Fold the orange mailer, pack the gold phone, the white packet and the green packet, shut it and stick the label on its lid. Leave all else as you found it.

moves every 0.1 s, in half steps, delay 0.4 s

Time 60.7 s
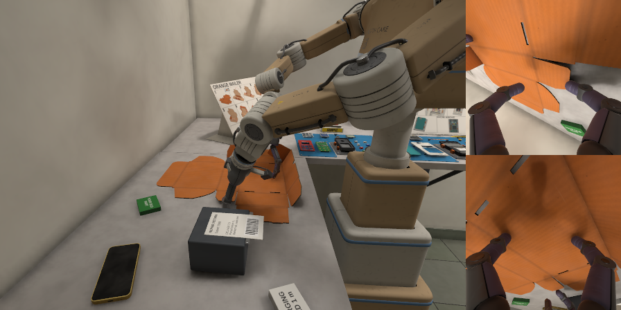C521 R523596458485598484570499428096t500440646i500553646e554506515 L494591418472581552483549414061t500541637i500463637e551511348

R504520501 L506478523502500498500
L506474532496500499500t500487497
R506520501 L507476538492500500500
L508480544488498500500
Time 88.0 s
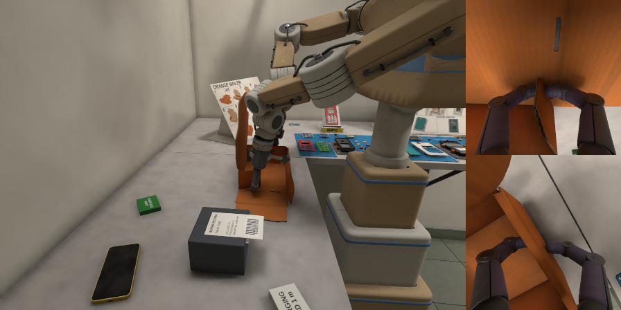C521 R528595484479596517564500577018t500475637i500509624e548489509 L513601432484599505490503401000t500508627i500495628e546511383

R495500495502474509500t500510490i500486495e502508513
R495498493502476509500t500503497i500489496
R495498493502476509500i500487493e503510515
R493498493502476509500t500505498i500483489e504514521
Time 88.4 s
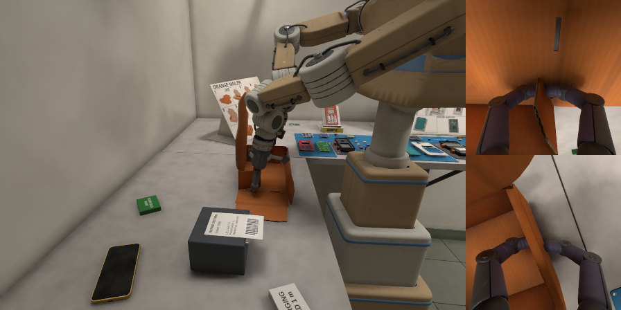C521 R527595484472595516550501587011t500479633i500507627e548491511 L513601432484599505490503401000t500509627i500495628e546511383

R494500491500476508500t500506498i500482487e506516523
R494500491500476508500t500507497i500481485e504510521
R494498491500476508500t500511497i500478484e505508519
R498498491501486506500t500510497i500478483
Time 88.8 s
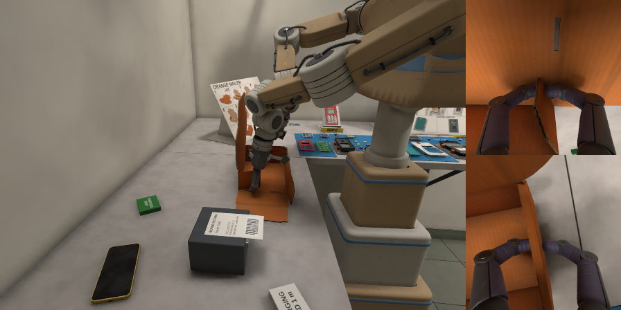C521 R525595484464593512533501594006t500481629i500504628e548492514 L513601432484599505490503401000t500509627i500495628e546511383

Ri500478482
Rt500509497
Ri500478481
Ri500478480
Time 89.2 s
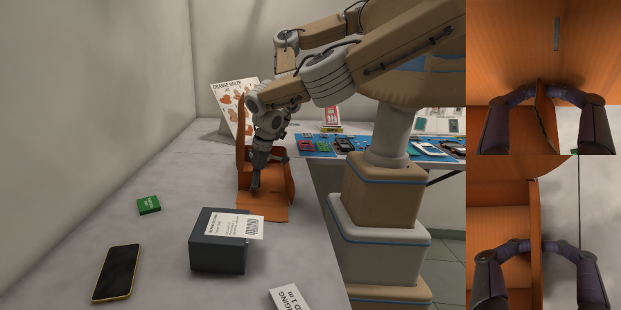C521 R524595484457590506516501599004t500482630i500504627e549494520 L513601431484599504490503401000t500509627i500495628e546511383

hold
Rt500508498i500477479
L506502499
Ri500477478 L506494499t500494498i500509496
R500500492 L504494501t500498499i500504498
Lt500500499i500499499
Lt500502499i500497499
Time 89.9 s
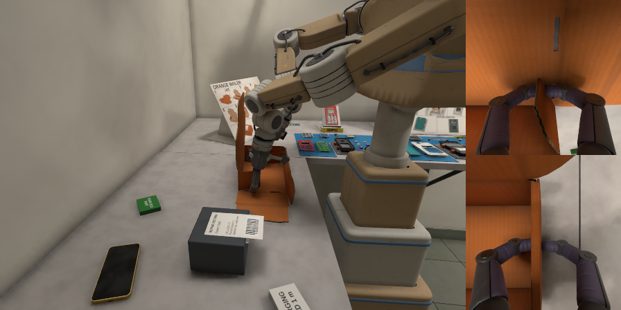C521 R524595484457590506515501599004t500482631i500503627e549494520 L513601431484599504490503401000t500509627i500495628e546511383

Lt500504500i500495499
Lt500509501i500488501
Rt500510497i500478478 Lt500511502i500488502
Lt500506501i500492502
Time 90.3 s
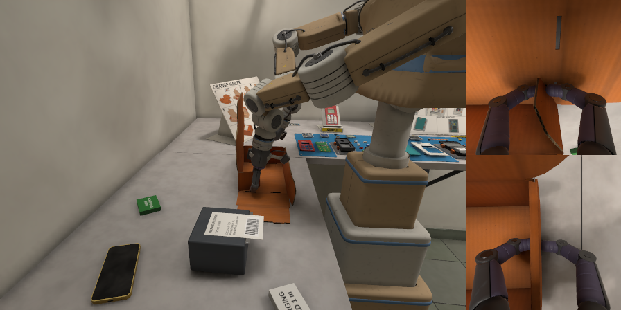C521 R524595483457590506515501599004t500481631i500503627e549494520 L513600431484599505490503401001t500511628i500494629e546511383

R502498498500500500500 Lt500504501
Lt500502502
L503496496t500507502i500494501
L504484491t500517505i500482506
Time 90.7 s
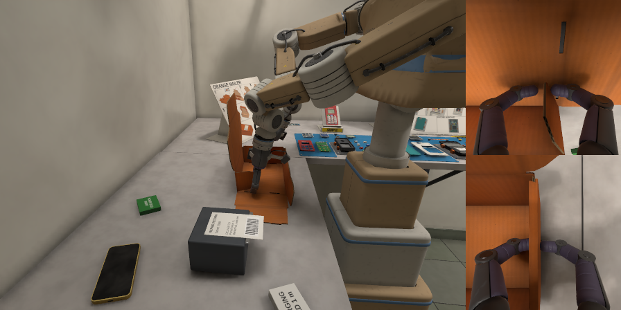C521 R524595483457590506515501599004t500481631i500502627e549494520 L513600431484599505490503401020t500520629i500483630e546511383

L503470486t500527514i500471516
L503448486t500534515i500468515e484474479
L507432487500500498500t500520510i500478509e479466480
L512422488t500508503i500489502e477458479
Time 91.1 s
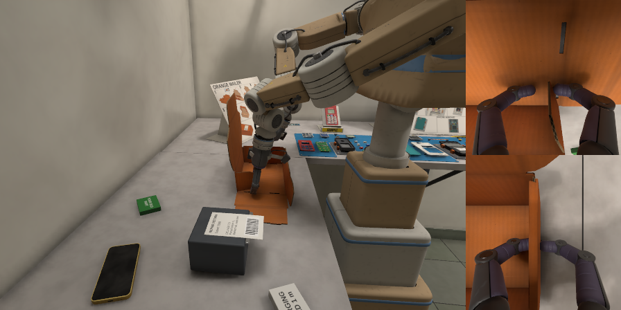C521 R524595483456590505515501599004t500480631i500501627e549494520 L513600431484599505490503401028t500524630i500479631e546511382

L520424492t500506501i500498500e477450483
L524446501502506500500t500504502i500508501e483458484
L526472511506512499500t500499500i500498500e488472486
L525488517508516500500e492480486
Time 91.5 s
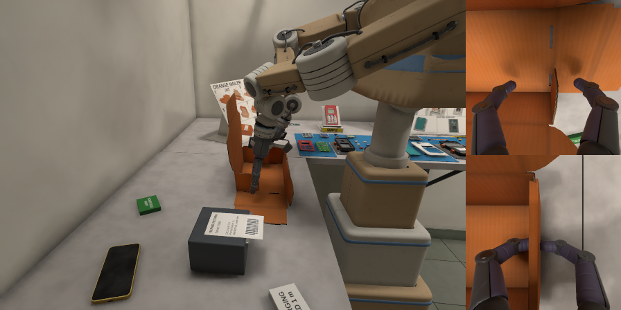C521 R524595483457590505515501599004t500480631i500501627e549494520 L514588428484599505490504401094t500558646i500447647e543506377

L525488517510516500500e494482487
L525488517510514500500e497490485
L525488517510516500500
L525490517510516500500
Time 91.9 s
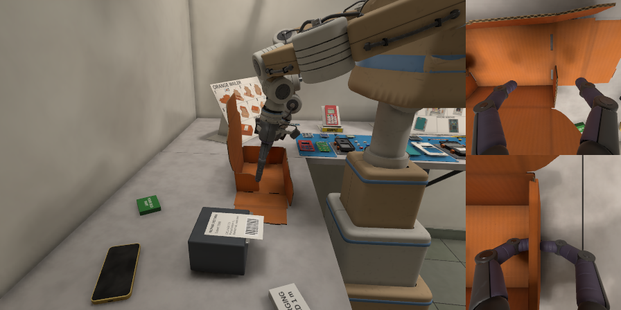C521 R524595483457590505515501599004t500480631i500501627e549494520 L518579429484598509484507401094t500559647i500448647e540499373

L523490517510516500500
L525490517510514500500
L525488517510514500500
L523488517510516502500
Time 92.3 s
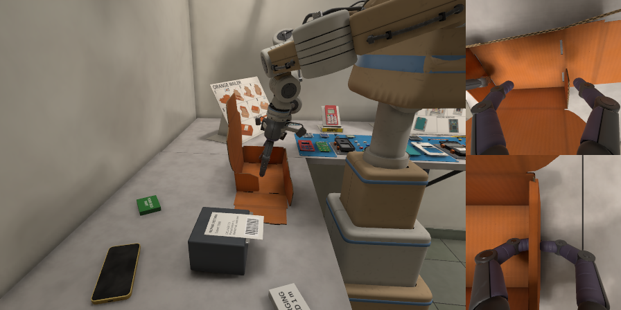C521 R524595483457590505515501599004t500480631i500501627e549494520 L523577433485597518473514405096t500557646i500444646e539496370

L523490517510516502500
L525490517510516500500
L525488517510514500500
L523488517510514500500
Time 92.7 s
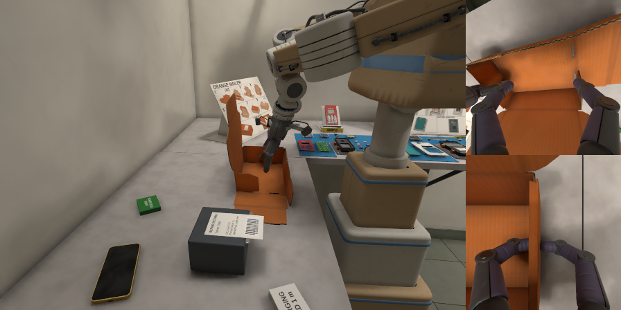C521 R524595483457590505515501599004t500480631i500501627e549494520 L528575437487595527463521409096t500557646i500444646e539497367

L523490517510516502500
L523490517510516502500
L523490517510514500500
L521490516508512500500
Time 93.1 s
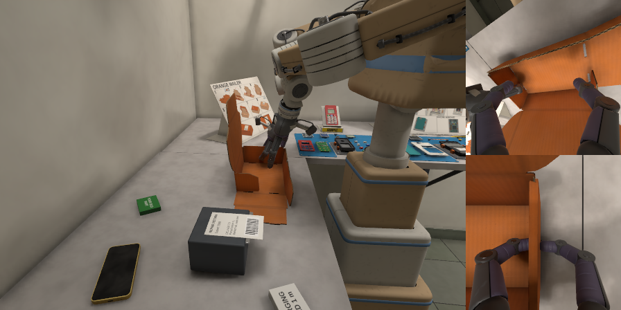C521 R524595483457590505515501599004t500480631i500501627e549494520 L533573441490593535453527416096t500557646i500444646e540499365

L520490514508512501500
L516492511506510501500
L513494507504508501500
L507496503
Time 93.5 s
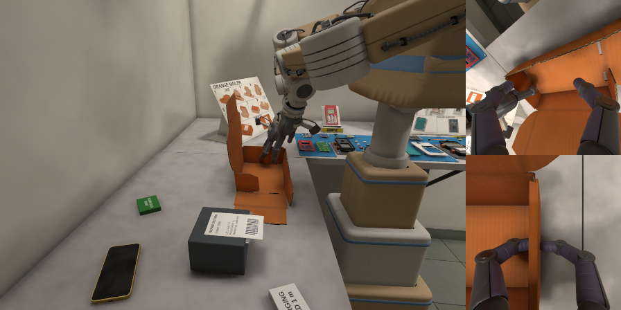C521 R524595483457590505515501599004t500480631i500501627e549494520 L537572445494590542444532424096t500557646i500444646e541500363

hold
hold
L501528496500500498500
L497560493500502498500
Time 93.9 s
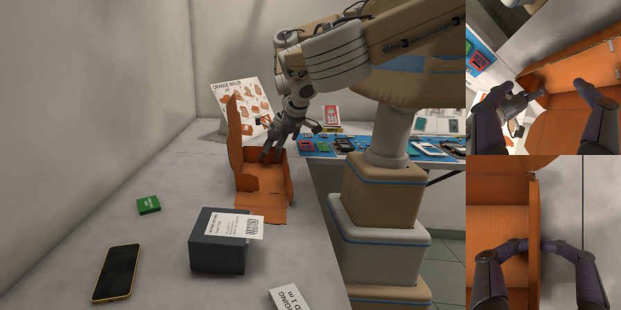C521 R524595483457590505515501599004t500480631i500501627e549494520 L540571447496589546438534429096t500557646i500444646e541501362

L496574491
L498572489
L501568492
L503558494500498500500
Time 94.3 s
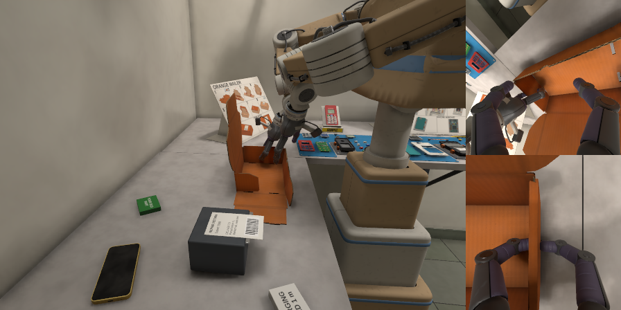C521 R524595483457590505515501599004t500480631i500501627e549494520 L540575447497589546438535429096t500557646i500444646e542502362

L500534502498488498500e508514510
R502500500 L497518507497478493500t500502500
L496514511498474489500
L496514509498474489500t500505500
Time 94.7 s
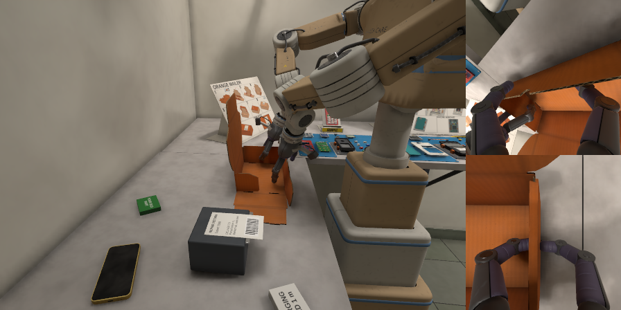C521 R524595483457590505515501599004t500480631i500501627e549494520 L539590445498589546438535430096t500556646i500444646e546511361

L496512509500476490500
L499512506502478488500t500506501
L499512504t500506501
L497512504505492493500t500507501i500501501
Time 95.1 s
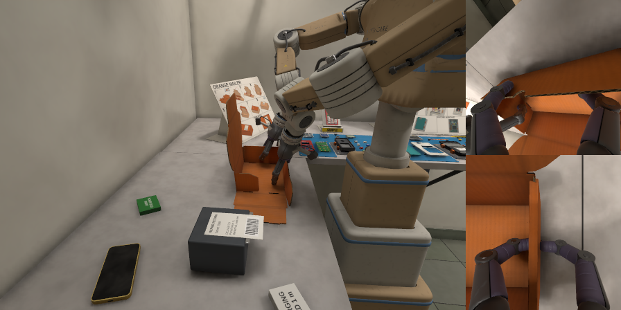C521 R524595483457590505515501599004t500480632i500501627e549494520 L537591446492591542450533420094t500554646i500443646e547512364

L502508500509504498500
L507506497510516502500t500508500i500501501
L507502495510522502500t500508500
L509500494510522500500t500508500
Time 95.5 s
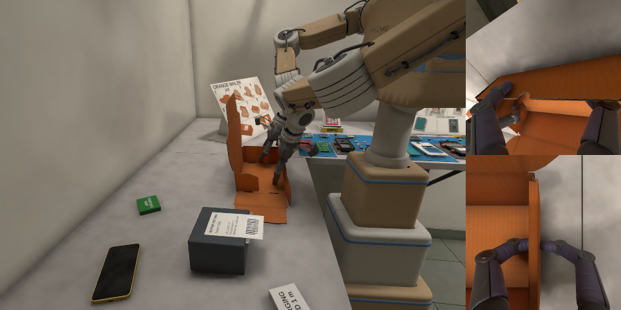C521 R523595483456590506515501599004t500480632i500501627e549494520 L537591447491592539457532415094t500554646i500443646e547512367

L510498492510520500500
L510492492508520501500
L505464495
L502428498t500502499
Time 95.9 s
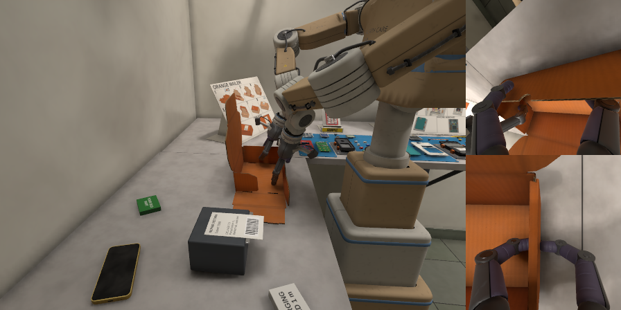C521 R523595483457590505515501599004t500480632i500501627e549494520 L538591447494590542446533422097t500557646i500444647e546512365

L504404501502502498500t500496500e473446491
L502404498500500500500t500491500i500505500
L491438492496494501500t500486500i500511500
L482480486493488503500
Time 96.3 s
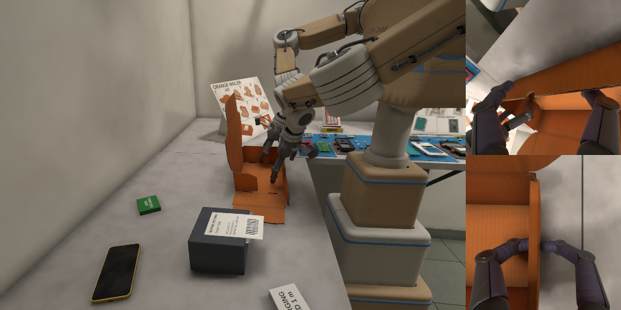C521 R523595483457590505515501599004t500480632i500501627e549494520 L539586446497589546438535429102t500563646i500444647e546510361

L479500484493486503500t500492500i500511496
L477504481493484503500t500496500i500511490
L477506481491484504500t500496499i500512485
L475506481491484504500t500494495i500511487
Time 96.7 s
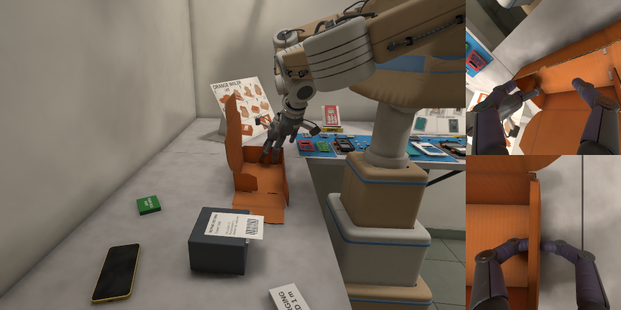C521 R523595483457590505515501599004t500480632i500501627e549494520 L537571444495589545440533427085t500552646i500450647e541500360

L477504481493484505500t500492491i500510492
L477504481493484505500t500490489i500504497
L477504481491484504500t500489488i500504499
L477504483491484504500t500491492
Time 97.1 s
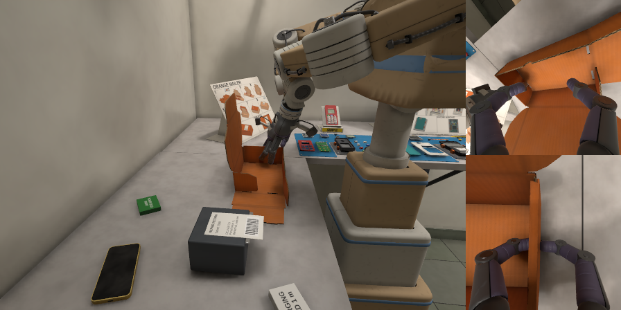C521 R523595483457590505515501599004t500480632i500501627e549494520 L532573440488591539448528419063t500545646i500466636e541499360

L477504483491484504500t500493496
L477506481491484504500t500501504i500504499
L477506481493484505500t500506504i500501500
L477504481493484505500t500501498
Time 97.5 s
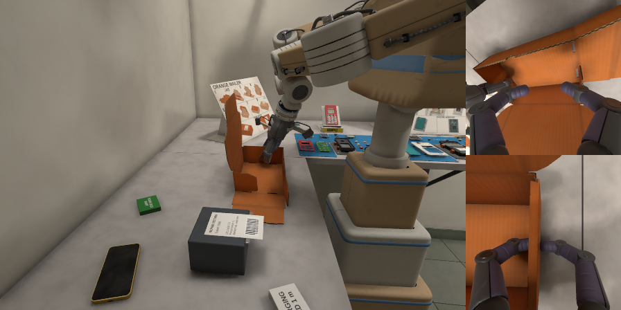C521 R523595483457590505515501599004t500480632i500501627e549494520 L526574436482593532457522412043t500532633i500472631e540498361

L477504481491484504500t500497496i500499501
L477504483491484504500
L477506483493484505500i500499500
L477504483493484505500t500498500
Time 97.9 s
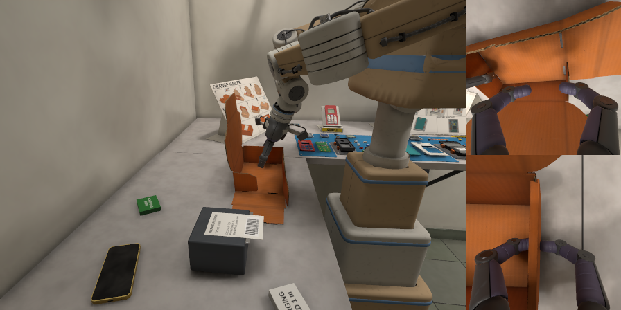C521 R523595483457590505515501599004t500480632i500501627e549494520 L521576432475594524468515407041t500533634i500475630e540498363

L481504484493486505500
L483502484493488505500
L488502488495490503500
L491500492496494501500
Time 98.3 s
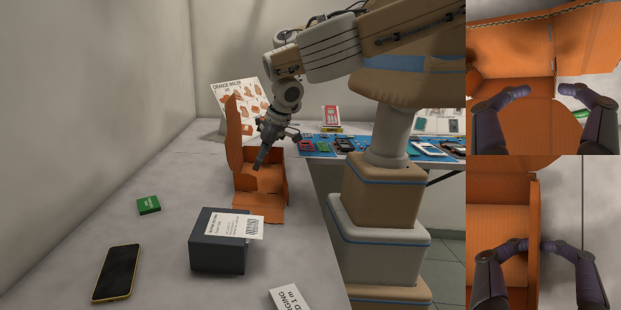C521 R523595483457590505515501599004t500480632i500501627e549494520 L515577428471594515479509403038t500529630i500474631e540498366

L496500497498496502500
hold
hold
L502496498
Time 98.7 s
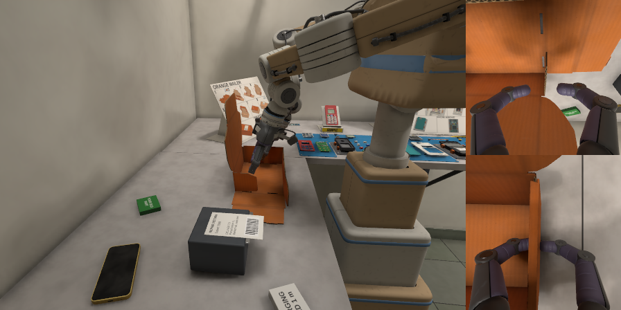C521 R523595483457590505515501599004t500480632i500501627e549494520 L511578425467594509487505401037t500527630i500474631e539498368

L502500498
L498520498500502500500
L496542499
L496554499500502500500
L498550500500504502500
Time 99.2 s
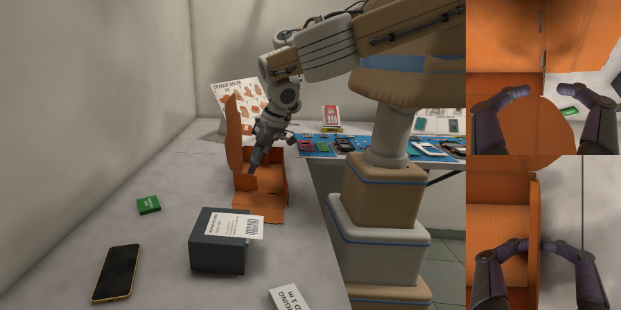C521 R523595483457590505515501599004t500480632i500501627e549494520 L511579425467594508488504401037t500527630i500474631e539498369

L500530498
L502508498
hold
Lt500499500
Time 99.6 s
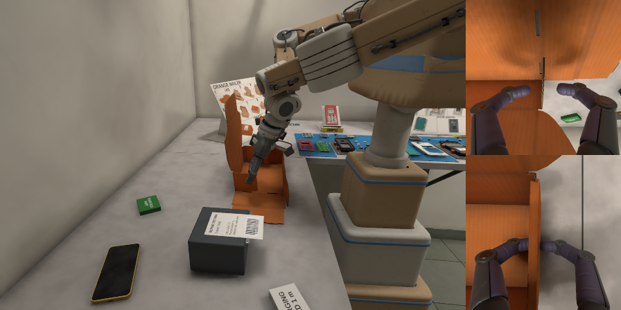C521 R523595483457590505515501599004t500480632i500501627e549494520 L509588424467594508486503401037t500527630i500474630e541502369

Lt500497499i500504499
Lt500497500i500503500
Lt500497499i500505498
Lt500501500i500500501
Lt500498499i500505499
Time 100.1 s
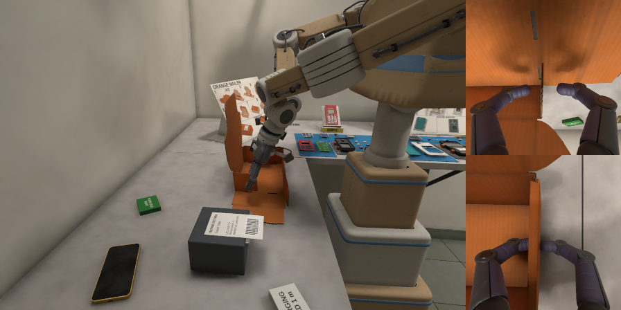C521 R523595483457590505515501599004t500480632i500501627e549494520 L509591424467594508485503401037t500527630i500474630e542504369

Lt500497501i500501501
Lt500498500i500504499
Lt500499501i500500501
Lt500498499i500505499
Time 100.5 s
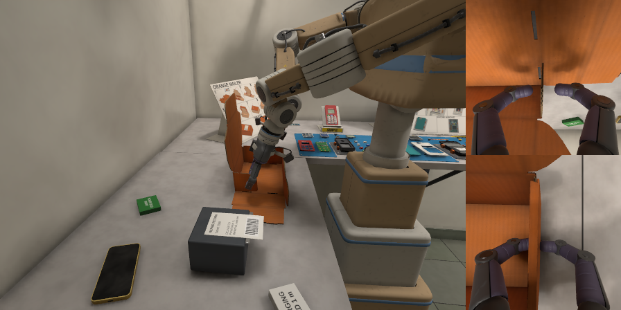C521 R523595483457590505515501599004t500480632i500501627e549494520 L509591424467594508485503401031t500525630i500477630e542504369

Lt500497500i500502501
Lt500498499i500504499
Lt500498501i500500501
Lt500498499i500504498
Lt500497501i500501501
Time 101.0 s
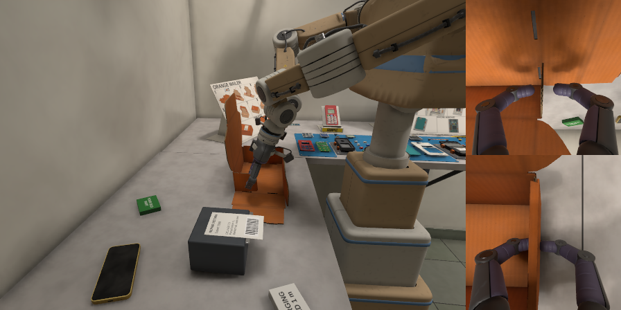C521 R523595483457590505515501599004t500480632i500501627e549494520 L509591424467594508485503401025t500522630i500480630e542504369

Lt500499499i500503499
Lt500498501i500500501
Lt500498499i500504499
Lt500496501i500504501
Lt500496500
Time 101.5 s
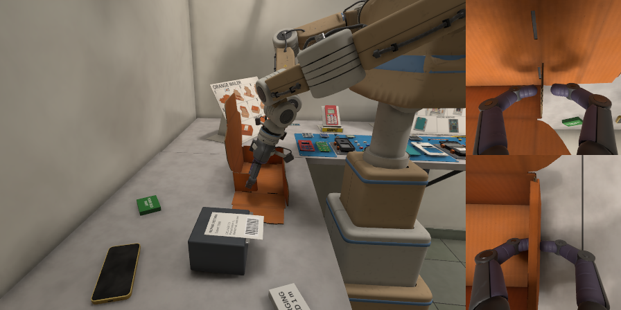C521 R523595483457590505515501599004t500480632i500501627e549494520 L509591424467594508485503401017t500518630i500484630e542504369

Lt500496501i500504501
Lt500496500i500505500
Lt500496500i500505500
Lt500496500i500505500
Lt500496500i500504500
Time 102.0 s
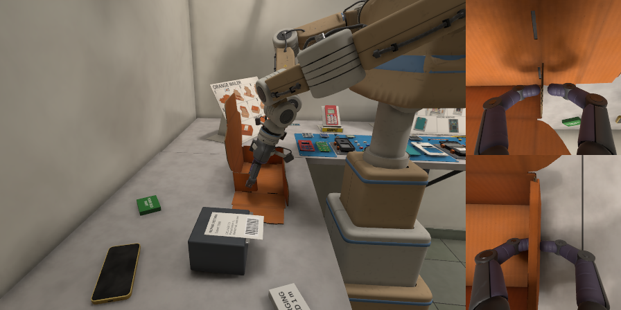C521 R523595483457590505515501599004t500480632i500501627e549494520 L509591424467594508485503401008t500514630i500488631e542504369

Lt500499499i500503498
Lt500497496i500508494
Lt500494494i500513491
Lt500493494i500513491
Lt500492495
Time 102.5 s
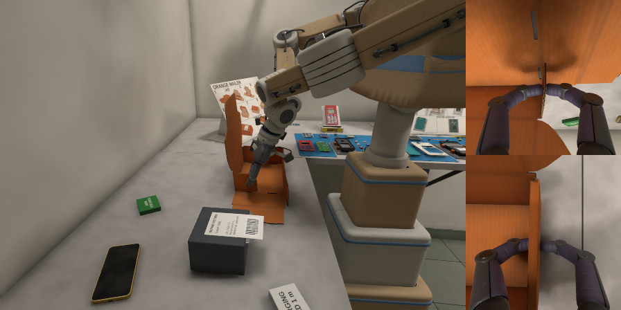C521 R523595483457590505515501599004t500480632i500501627e549494520 L509591424467594508485503401000t500509631i500493631e542504369

Li500513492
L506500501
L510504502
Rt500512495 L512508502
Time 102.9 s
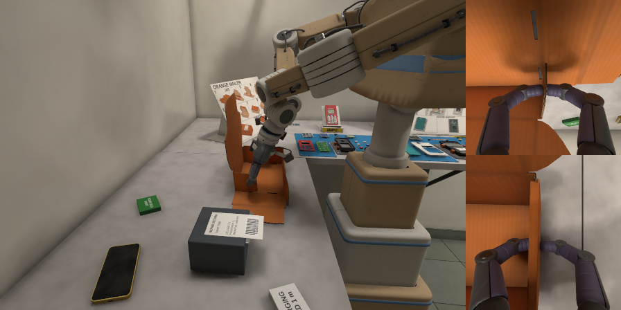C521 R524595483457590505515501599004t500480632i500501627e549494520 L509591424467594508485503401000t500509629i500494630e542504369

L512510500
hold
L507504497
hold
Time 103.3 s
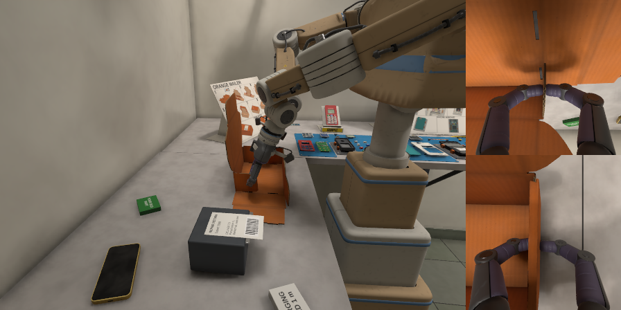C521 R524595483457590505515501599004t500480632i500501627e549494520 L510591425466594508485504401000t500509629i500494630e542504369

hold
hold
R502514502500500502500t500510496i500482482
R499528504501500504500t500509497i500484486e510530502
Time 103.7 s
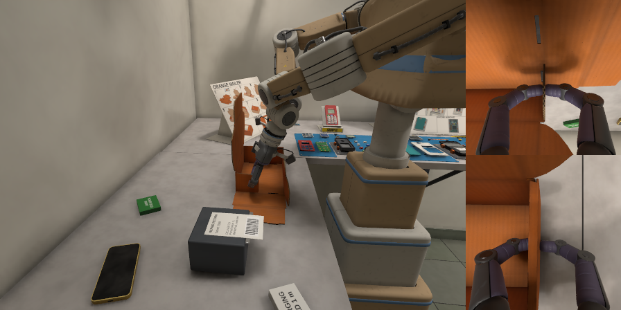C521 R524595483457590505515501599004t500480632i500501627e549494520 L511592425466594508485504401000t500509629i500494630e542505369

R502534502504500509500t500508497i500486490e516546499
R502534500507502516500t500511494i500492502
R502526498508502520500t500511494i500494503
R504518501510502522500
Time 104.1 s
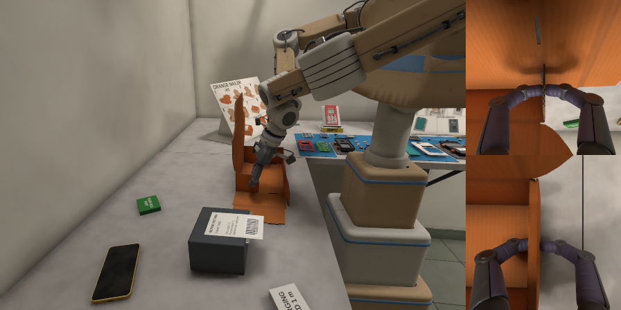C521 R523595483456590505515502599004t500480631i500501625e549495520 L511592425466594508485503401000t500509629i500494630e542505369

R506514503510502524500t500508498i500492497
R507514505510502524500
R507514505507502518500t500507498
R506516503506502511500
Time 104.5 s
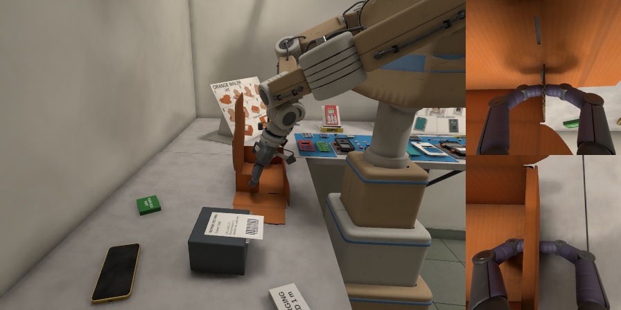C521 R523600483447584508515500599004t500480629i500501627e552502519 L511592425466594508485503401000t500509629i500494630e542505369

R504508503506502499500
R504502503506504489500t500506498i500495496
R504498503507504485500t500502500i500498499
R504494503508504481500t500499500i500501500
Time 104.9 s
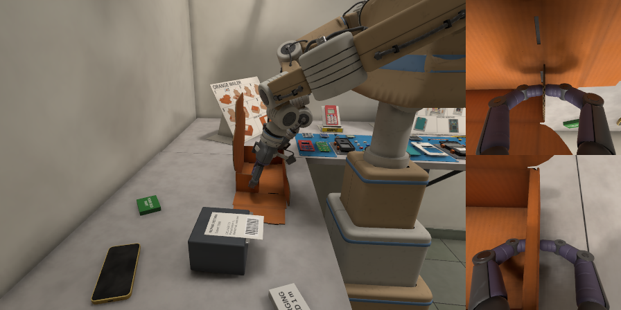C521 R522599483438578510515499599004t500480629i500501629e553505516 L511592425466594508485503401000t500509629i500494630e542505369

R504490503510506481500t500496500i500503500
R502486502513506486500t500494500i500505499
R502484500512504488500t500490501i500519500
R502484500508502489500t500491502i500517501
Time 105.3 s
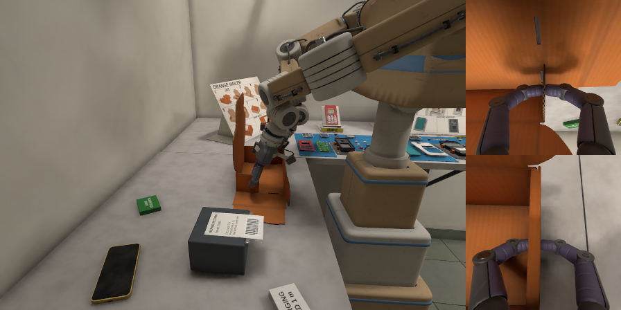C521 R523599483446583512516496599004t500480629i500501629e553504517 L511592425466594508485504401000t500509629i500494630e542505369

R500488500505502495500
Rt500498501i500506501
Rt500501499
R502496502500500500500t500503498
